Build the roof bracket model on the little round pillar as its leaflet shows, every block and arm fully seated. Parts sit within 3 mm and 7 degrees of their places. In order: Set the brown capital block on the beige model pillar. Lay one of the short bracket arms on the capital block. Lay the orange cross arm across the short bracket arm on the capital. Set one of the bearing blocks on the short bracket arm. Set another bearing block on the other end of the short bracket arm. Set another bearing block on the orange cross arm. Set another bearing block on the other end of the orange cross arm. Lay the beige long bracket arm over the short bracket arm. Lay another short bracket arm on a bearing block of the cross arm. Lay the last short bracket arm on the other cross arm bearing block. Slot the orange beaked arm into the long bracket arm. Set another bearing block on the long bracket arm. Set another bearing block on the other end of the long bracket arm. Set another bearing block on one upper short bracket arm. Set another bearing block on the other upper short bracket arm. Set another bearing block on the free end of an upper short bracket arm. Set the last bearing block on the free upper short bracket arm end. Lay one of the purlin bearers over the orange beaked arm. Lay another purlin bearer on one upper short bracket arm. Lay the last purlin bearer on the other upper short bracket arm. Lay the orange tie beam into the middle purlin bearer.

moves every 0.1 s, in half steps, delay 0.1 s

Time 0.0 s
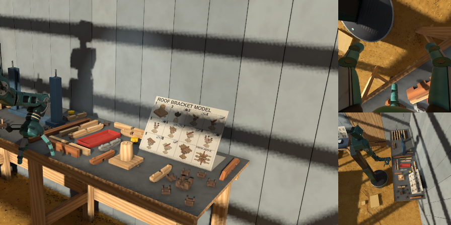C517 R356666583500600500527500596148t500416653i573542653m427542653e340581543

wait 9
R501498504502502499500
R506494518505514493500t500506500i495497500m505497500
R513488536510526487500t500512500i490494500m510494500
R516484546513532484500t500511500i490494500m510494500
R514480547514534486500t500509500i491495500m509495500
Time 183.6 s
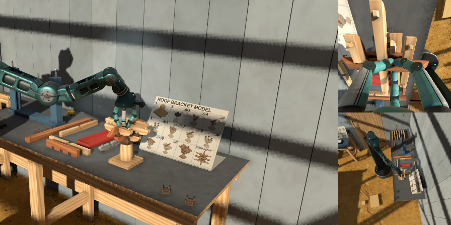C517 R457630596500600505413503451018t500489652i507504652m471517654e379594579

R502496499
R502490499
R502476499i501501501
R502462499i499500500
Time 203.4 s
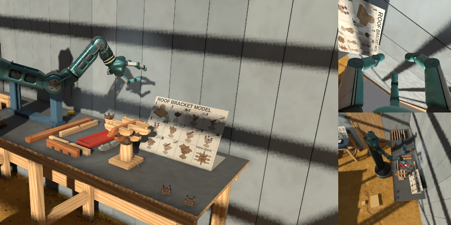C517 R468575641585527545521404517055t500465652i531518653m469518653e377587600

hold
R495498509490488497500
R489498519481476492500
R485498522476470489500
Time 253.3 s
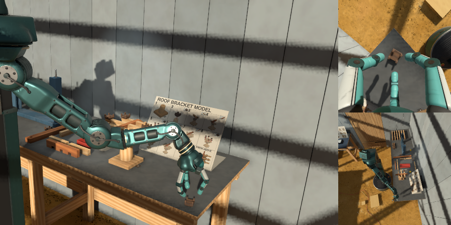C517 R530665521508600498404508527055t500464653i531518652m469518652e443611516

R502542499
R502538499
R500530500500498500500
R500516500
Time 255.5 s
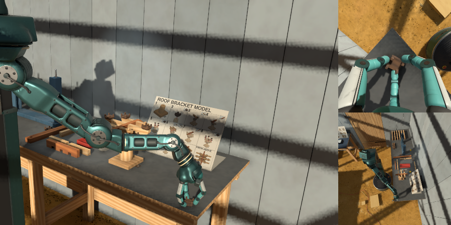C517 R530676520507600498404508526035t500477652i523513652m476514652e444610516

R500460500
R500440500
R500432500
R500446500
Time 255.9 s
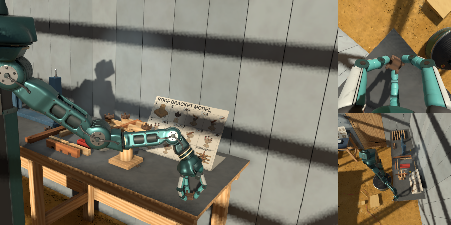C517 R530667520508600498404508526035t500477652i523513652m476514652e443611516

R500472500
hold
hold
R498464494500514500500
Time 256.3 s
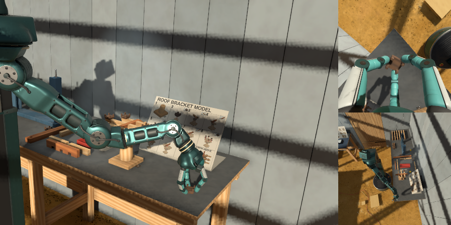C517 R530662520507600498404508526035t500477652i523513652m476514652e444611516

R497428487502528499500
R495406478503536498500
R491408469502538499500
R491408459502538499500
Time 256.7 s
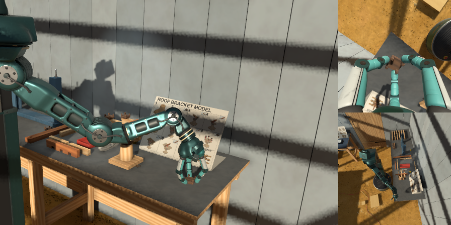C517 R529648517508600498411508544035t500477652i523513652m476514652e445609516

R488410453500538500500
R488414446500538500500t500503499i493498498m507497498
R487416444500538500500i493498498m507497498
R485418443502538499500i493498498m507497498
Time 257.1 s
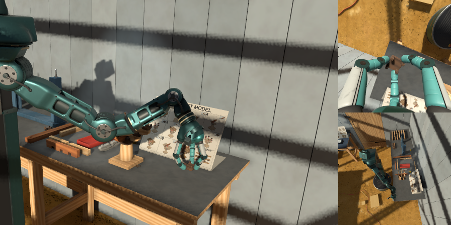C517 R527630507509600496426509566034t500477652i523513652m477514652e449604514

R487418444500536497500i493498498m507497497
R489428450499534498500i493498498m507497497
R491442459498528501500i493498498m507497497
R494468477498516501500i493498498m507497498
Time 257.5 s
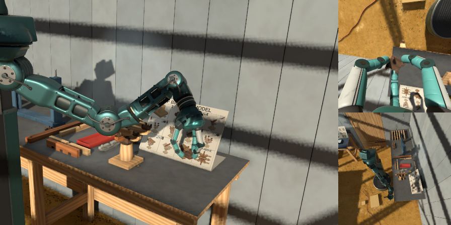C517 R524614497509599494445510583034t500477652i523513652m477513652e453596511

Ri493498498m507497498
Ri493498498m507497498
Ri493498498m507497498
Ri493498498m507497498
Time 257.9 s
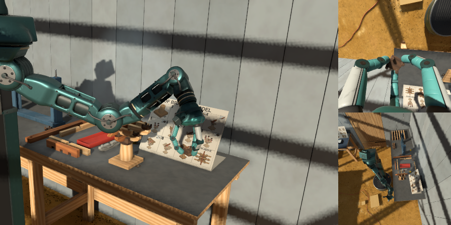C517 R523612495509599493448510585034t500477652i523513652m477513652e455593510

Ri493498498m508497498
Ri493498498m508497497 B497500504
Ri493498498m508497497 B488500515
R498498501i493498498m508497497 B474499531
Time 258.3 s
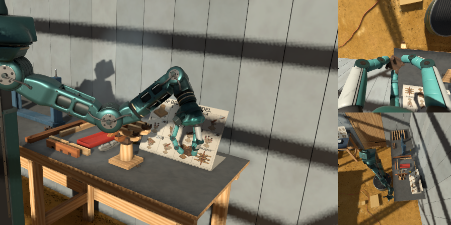C517 R523612496508599494448510585034t500477652i523513652m477513652e455593510

R493494508i493498498m507498498 B460498547
R490492510i493498498m507498498 B449497559
R492494509i493498498m507498498 B441497568
Ri493498498m508497497 B436496573
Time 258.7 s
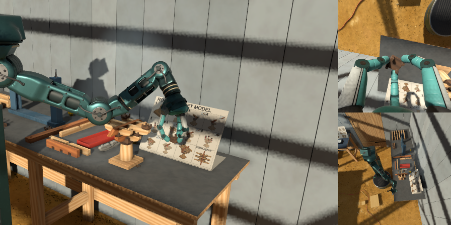C517 R509612527509599495436510577034t500477652i523513652m477513652e442593528

Ri493498498m508497497 B436496575
Ri492498498m508497497 B439496572
Ri492498498m507498498 B445497564
Ri492498498m507498498 B454498553
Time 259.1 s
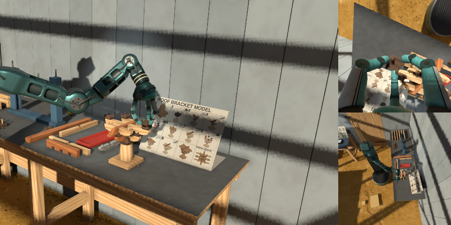C517 R479612568510599497422510562034t500477652i523513652m477513652e413593555

R503502495i493498498m507498498 B466498539
Rt500502499i493498497m508498497 B481499522
R508504494501500502500i492498497m508498497
R511504494i492498497m508498497
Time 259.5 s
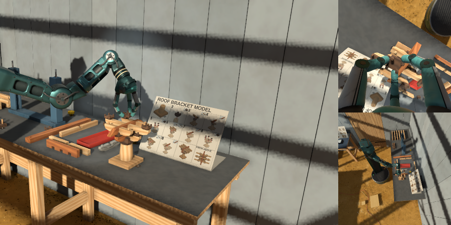C517 R462611584511599497416511554034t500477652i523513652m477513652e394593568

Ri493498498m507498497
Ri493498498m507498497
Ri493498498m507498498
Ri493498498m508498498
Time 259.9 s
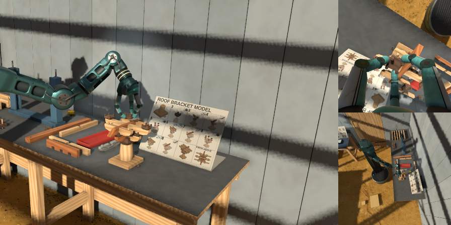C517 R464612583510599498417510554035t500477652i523513652m477513652e395593567

Ri492498498m508498498
Ri492498498m508497498
Ri492498498m508498498
Rt500502500i493498498m508498498
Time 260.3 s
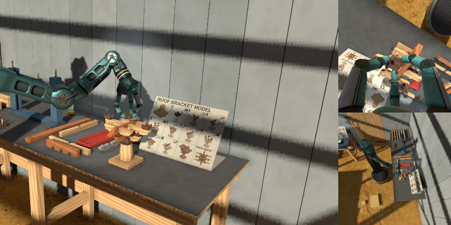C517 R463612583510599498417510554035t500477652i523513652m477513652e395593567

R498500501i493498498m508498498
R498518501i492498497m508498497
R498540501i492498497m508498497
R497550500i493498497m508498497
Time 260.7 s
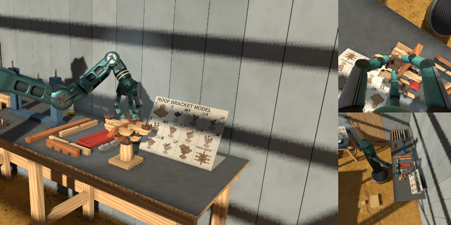C517 R463614583510599498416510554034t500477652i523513652m477513652e395594567

R497544500i493499498m508498497
R500528500i493499498m508498497
Ri493499498m508498497
Ri493498498m507498498
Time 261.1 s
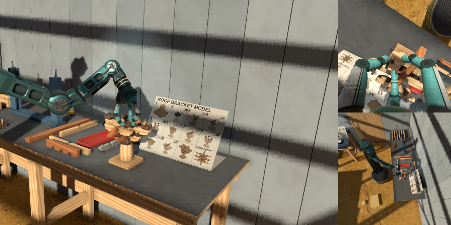C517 R463622583510599498416510554035t500477652i523513652m477513652e392599566

Ri493498498m507498498
Ri493498498m507498498
R500506500i492498498m508498498
R500512500i492498498m508498498
R502514499i492498498m508498497
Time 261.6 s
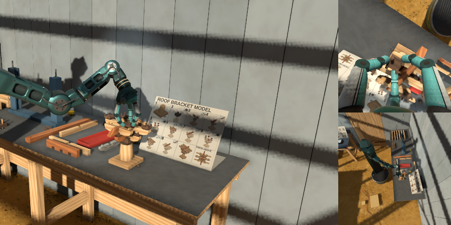C517 R463622583510599498417510554035t500477652i523513652m477513652e392599566

R503512500i492499498m508498497
R500510500i493499497m508498497
R500508500i493499498m508498498
R500504500i493499498m508498498
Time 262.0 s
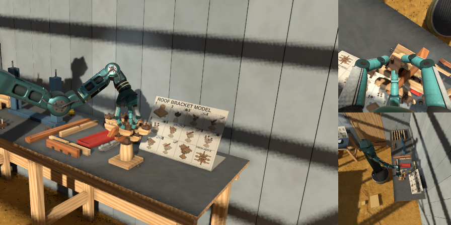C517 R463625583510599498416510554035t500477652i523513652m477513652e392600566

R502502499500498500500i492498498m508498498
R500504500i492498497m508498497
R500504500i492498497m508498497
Ri492499498m508498497
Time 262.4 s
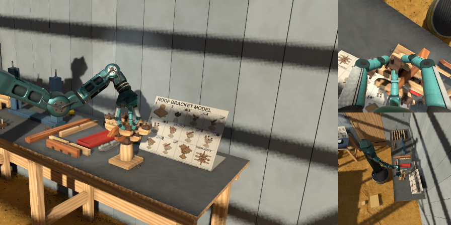C517 R463626583510599498416510553034t500477652i523513652m477513652e392601565

Ri493499498m508498497
Ri493499498m508498497
Ri492499498m508498498
Ri494499498m506499498
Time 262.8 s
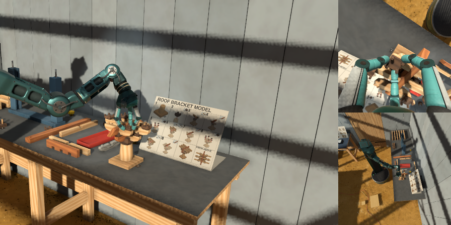C517 R463626583510599498416510553035t500477652i523513652m477513652e392601565

Rt500501499i498500499m502499499
Rt500499500i501500500m499500500
Rt500498500i501501500
Rt500498500i501501500m499501500
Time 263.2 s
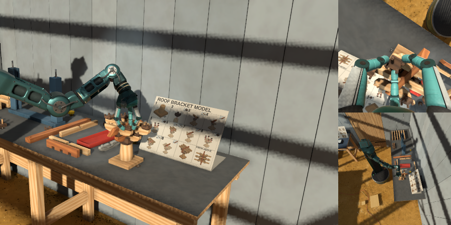C517 R463626583510599498416510553037t500476652i524514652m476514652e392601565

Rt500497500i502501500m498501500
Rt500494500i504502500m495503500
Rt500490500i507504500m493504500
Ri504503500m495503500
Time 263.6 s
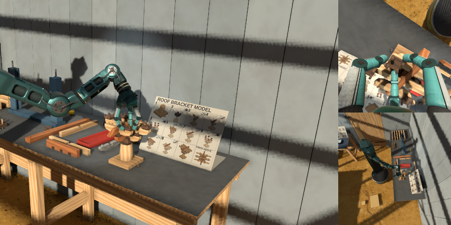C517 R463626583510599498416510553045t500471652i527516652m473516652e392601565

Rm498501500
R500498500
R500480500
R500460500
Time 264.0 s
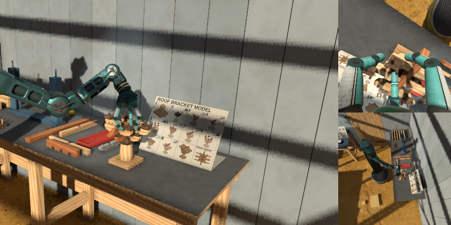C517 R463626583510599498416510553054t500465652i531518652m469518652e392601565

R500446500
R500448500
R500464500
hold
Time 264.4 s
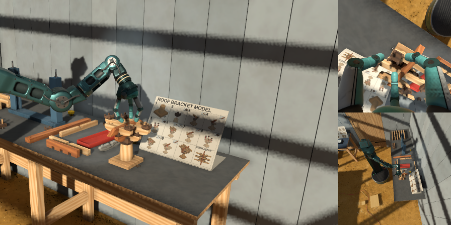C517 R463615584511599498416510553054t500465652i531518652m469518652e394596567

R499498498
hold
R500498500
R497480510
R493460521
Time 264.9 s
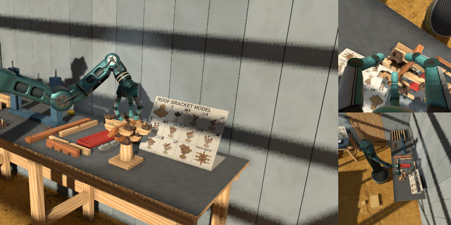C517 R463614583510599498416510553054t500465652i531518652m469518652e394595567

R484466538
R477486554
R475504558
R481506551
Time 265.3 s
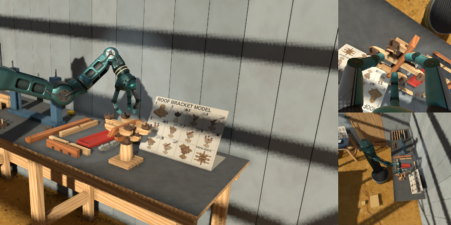C517 R460609592510599498416510553054t500464652i531518652m469518652e394590572

R488506530
R496502511
hold
hold
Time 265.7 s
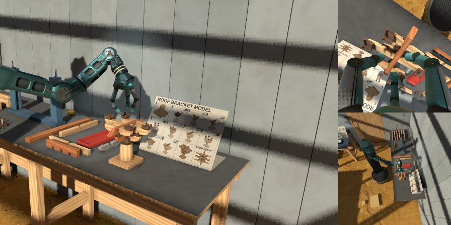C517 R458610597510599498416510553054t500464652i531518652m469518652e392589575

hold
B502500504
B506500511
B512500521
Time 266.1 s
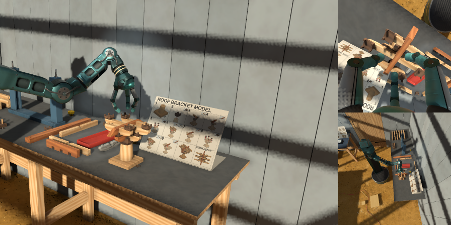C517 R458610598510599498416510553054t500464652i531518652m469518652e392589575

R503502500 B517501532
R502502503 B522501544
B526502553
B530502561
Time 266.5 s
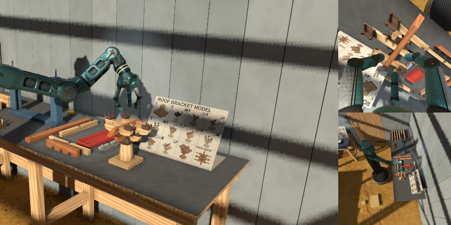C517 R460610609511599499412510547054t500464652i531518652m469518652e395589580

B534503570
B539504576
R500502503 B542504581
B545505583
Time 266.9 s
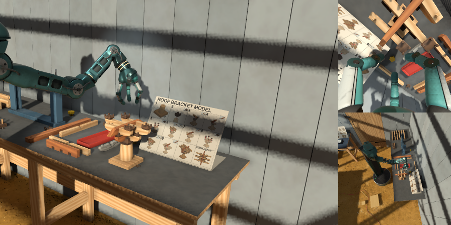C517 R457610635511599501405510530054t500464652i531518652m469518652e399589595

R500502503500498500500 B547505587
B549506590
B550506590
R498500501 B552506590
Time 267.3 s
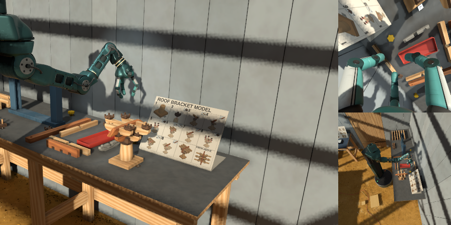C517 R447610669510599503401510506054t500464652i531518652m469518652e400590615

B552506587
B551506586
B550506584
B548505580
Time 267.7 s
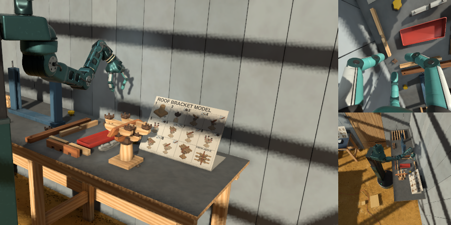C517 R428610702509599506402510480054t500464652i531518652m469518652e396590637

B546505576
B544505573
B542504569
B538504562
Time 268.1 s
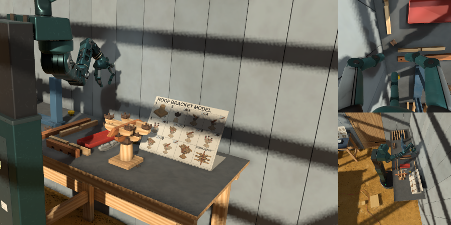C517 R404610726507599508409510459054t500464652i531518652m469518652e387590656

R502500499 B534503555
B530503548
B525502540
B521502532
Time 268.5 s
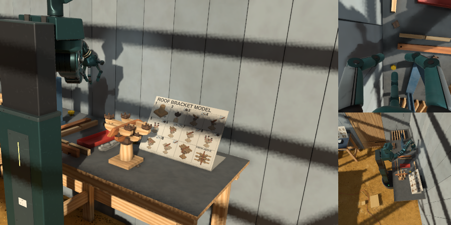C517 R384610740506599509418510444054t500464652i531518652m469518652e379590669

R502498499500502500500 B516502524
B511502516
R504498499 B505502508
hold
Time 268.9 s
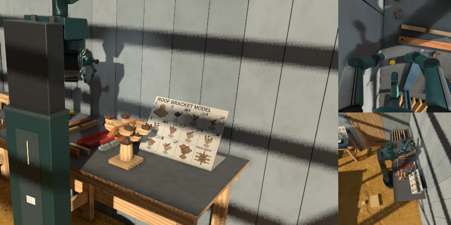C517 R376610745506599509421510440054t500464652i531518652m469518652e374589675

hold
hold
hold
hold
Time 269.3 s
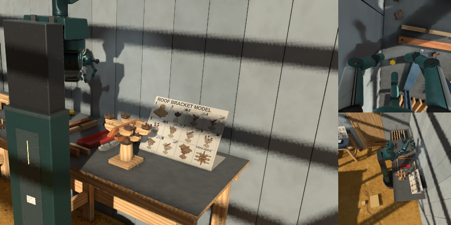C517 R377610745505599509421510440054t500464652i531518652m469518652e375589675

hold
hold
hold
hold
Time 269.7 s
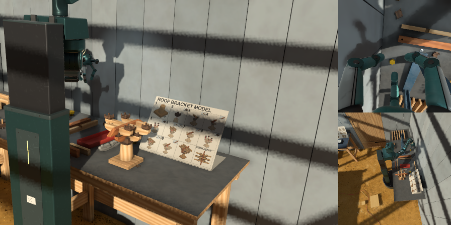C517 R376610745505599509421510439054t500464652i531518652m469518652e374589675

hold
R524522491498502501500 B500500500
R549544482497504502500
R570562475497504502500
R574566474497504502500
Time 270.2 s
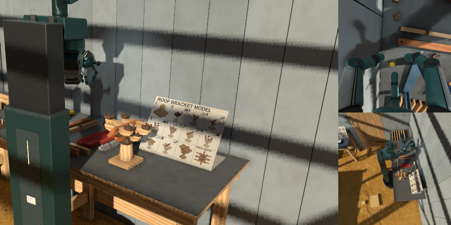C517 R381614743505600508420509440054t500465652i531518652m469518652e377594674

R574570474494504502500
R571570474494506502500
R570572475497506502500
R565578476497504502500
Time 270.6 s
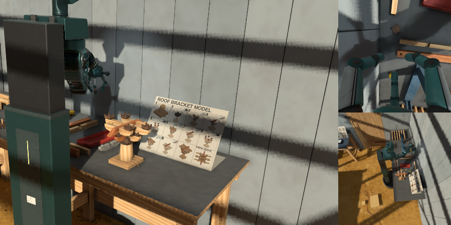C517 R395628738503600505418505443054t500465652i531518652m469518652e386606669

R558584480497504502500
R548590483494506502500
R536594487
R524594491497504502500
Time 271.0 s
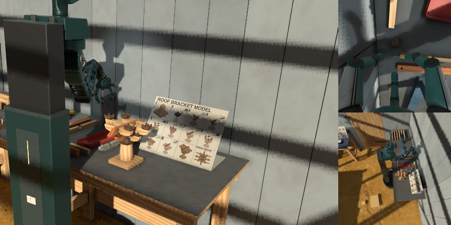C517 R408645733501600502416502446054t500464652i531518652m469518652e394615662

R512582496
R506566498498502501500
R500538500500502500500
R500514500
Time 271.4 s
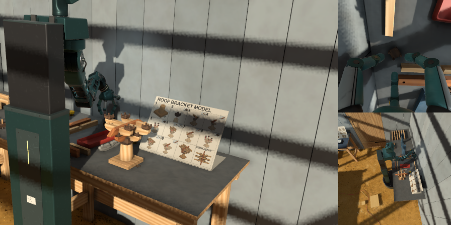C517 R411662732500600500415500447054t500464652i531518652m469518652e396619659

hold
hold
R500514500
R500532500
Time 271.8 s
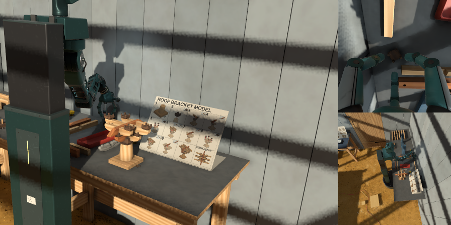C517 R411664732500600500415500448054t500464652i531518652m469518652e396619658

R502544499
R502542499
R502536499
R500530500
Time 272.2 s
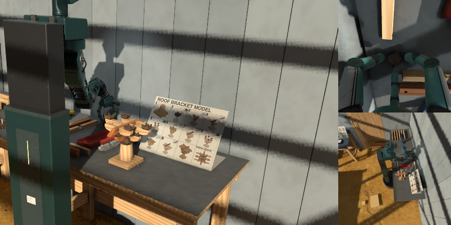C517 R411671732500600500415500448054t500464652i531518652m469518652e396620657

R500518500
hold
hold
hold
